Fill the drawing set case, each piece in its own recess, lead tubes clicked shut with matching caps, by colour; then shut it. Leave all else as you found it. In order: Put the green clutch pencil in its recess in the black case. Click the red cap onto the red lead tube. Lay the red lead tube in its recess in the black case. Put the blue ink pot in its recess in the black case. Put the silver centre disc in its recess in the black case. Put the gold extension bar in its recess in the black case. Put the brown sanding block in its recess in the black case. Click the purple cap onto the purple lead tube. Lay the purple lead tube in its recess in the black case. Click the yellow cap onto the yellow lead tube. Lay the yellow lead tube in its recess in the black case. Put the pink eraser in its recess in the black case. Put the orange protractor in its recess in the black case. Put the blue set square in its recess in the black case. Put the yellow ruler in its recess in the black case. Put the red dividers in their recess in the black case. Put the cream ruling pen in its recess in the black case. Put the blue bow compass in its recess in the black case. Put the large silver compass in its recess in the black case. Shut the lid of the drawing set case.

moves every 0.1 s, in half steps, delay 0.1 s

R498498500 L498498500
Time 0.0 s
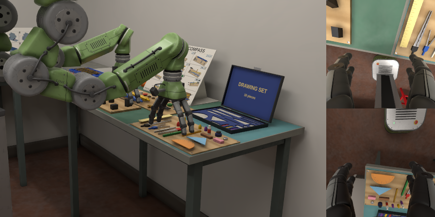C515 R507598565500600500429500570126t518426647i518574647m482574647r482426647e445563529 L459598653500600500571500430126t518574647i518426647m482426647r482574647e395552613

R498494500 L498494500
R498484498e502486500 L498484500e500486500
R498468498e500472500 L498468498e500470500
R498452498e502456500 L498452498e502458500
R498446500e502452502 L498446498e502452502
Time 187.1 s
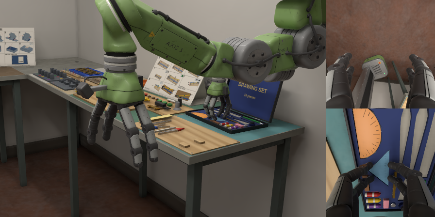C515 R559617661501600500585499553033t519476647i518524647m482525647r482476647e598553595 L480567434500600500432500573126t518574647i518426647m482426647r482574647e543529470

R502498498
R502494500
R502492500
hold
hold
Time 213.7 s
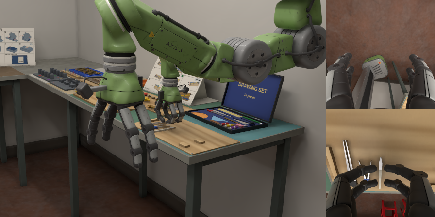C515 R507615623501600501560500420013t519485630i518515630m482515630r482485630e576553590 L480568434500600500432500573126t518574647i518426647m482426647r482574647e543529470

hold
R502502500
hold
hold
hold
hold
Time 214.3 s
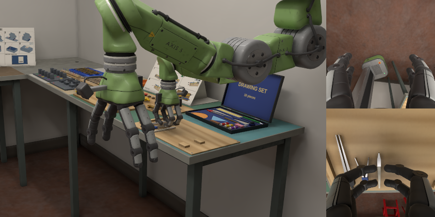C515 R505617622500600500559500419013t519485630i518515630m482515630r482485630e576554590 L480568434500600500432500573126t518574647i518426647m482426647r482574647e543529470

hold
R502506502500504500500
R500512500
R500518500500504500500
R502518500
R502514502
R502508500
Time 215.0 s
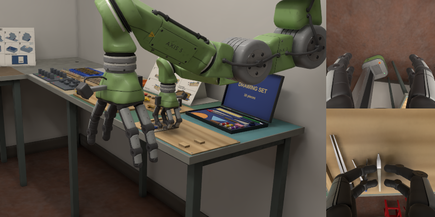C515 R505620622500600500557500418013t519485630i518515630m482515630r482485630e575554590 L480568434500600500432500573126t518574647i518426647m482426647r482574647e543529470

R506506496
R510506490
R510506488
R512508488
hold
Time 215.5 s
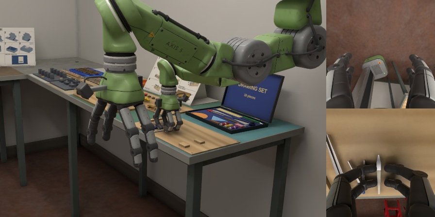C515 R506622621500600500556500417013t519485630i518515630m482515630r482485630e577555589 L480568434500600500432500573126t518574647i518426647m482426647r482574647e543529470

hold
Rt500500501
Rt500505501i500495500m500495500r500505500
hold
Rt500505500
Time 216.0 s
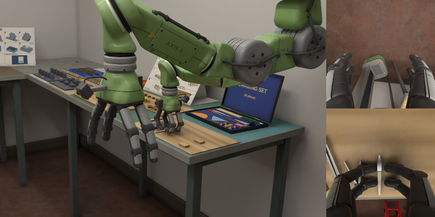C515 R507623620500600501557501418012t519486630i518514630m482514630r482486630e577555589 L480568434500600500432500573126t518574647i518426647m482426647r482574647e543529470

Rt500501500i500500501m500495500r500505500
Rt500498500i500501500m500495500r500505500
Rt500500499i500497499m500498499r500502499
Rt500502498i500495497m500497497r500503497
hold
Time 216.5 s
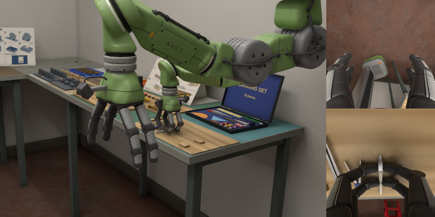C515 R507623620500600500557500418007t519488630i518511630m482510631r482490631e577555589 L480568434500600500432500573126t518574647i518426647m482426647r482574647e543529470

Ri500496498m500497498r500504498
Ri500497499
hold
Rr500503499
hold
R502500500
R502498500
R502494500
R502486500
R508476502500502500500
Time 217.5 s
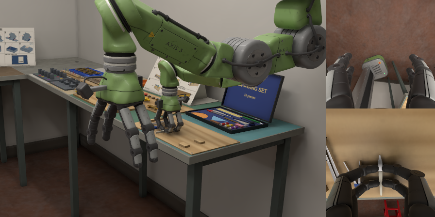C515 R507623620500600500556500417005t519489630i518510630m482510630r482490630e577555589 L480568434500600500432500573126t518574647i518426647m482426647r482574647e543529470

R518466506500504500500
R540466516502518500500
R568476527504536498500
R594488535506552496500
R610494541506560496500
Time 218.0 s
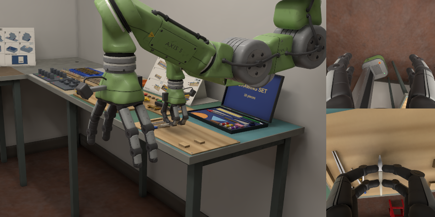C515 R514616622500600502545501411005t519489630i518510630m482510630r482490630e583557587 L480568434500600500432500573126t518574647i518426647m482426647r482574647e543529470

R616498545506564494500
R616500547506566494500
R616500547506568492500
R616498545506568490500
R616498545504566490500
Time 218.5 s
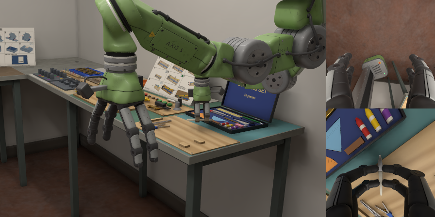C515 R543615634506600505492505400005t519489630i518510630m482510630r482490630e599560583 L480567434500600500432500573126t518574647i518426647m482426647r482574647e543529470

R616500547504566490500
R614500547502566490500
R610500545502564490500
R600498541502556490500
R590500535500550490500
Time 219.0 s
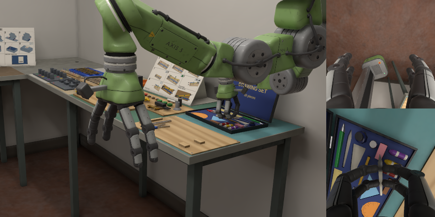C515 R571614645515599501439510421005t519489630i518510630m482510630r482490630e605561581 L480567434500600500432500573126t518574647i518426647m482426647r482574647e543529470

R574502529500542492500
R560504524500530494500
R544504518500520496500
R528508510
R514508504500504498500
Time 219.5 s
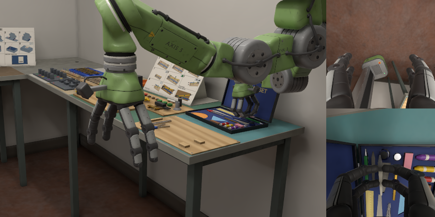C515 R589615652519598495418513445005t519489630i518510630m482510630r482490630e606560584 L480567434500600500432500573126t518574647i518426647m482426647r482574647e543529470

R506506502
hold
hold
hold
R510500502
R518502504502500502500
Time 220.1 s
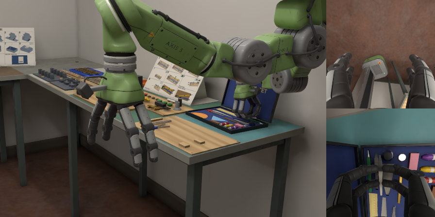C515 R590616652520598494417514446005t519489630i518510630m482510630r482490630e606561585 L480568434500600500432500573126t518574647i518426647m482426647r482574647e543529470

R520508506
R516512504
R510512504
R504510502
R502508502
